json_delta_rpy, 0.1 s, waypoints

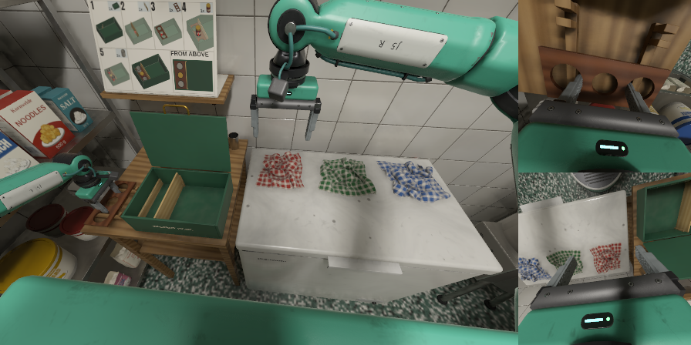R 501 -7 405, 0 0 -100, 0 100 0, 110. L 494 640 26, -1 -1 -100, -100 -1 1, 77. Base. Head 6 49. Camera 133 11 683, 65 6 -75, 10 -100 0

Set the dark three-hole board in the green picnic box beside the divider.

{"right": {"position": {"x": -0.2, "y": 0.0, "z": 0.0}, "rotation": {"roll": 0.1, "pitch": -0.1, "yaw": 0.0}}, "left": {"position": {"x": -0.1, "y": -0.1, "z": 20.0}, "rotation": {"roll": -0.1, "pitch": -0.2, "yaw": 0.7}, "grip": 0.66}, "base": {"forward": 0.1, "left": 0.4, "turn_left": 0.0}, "head": {"pan": 0.2, "tilt": 0.0}}
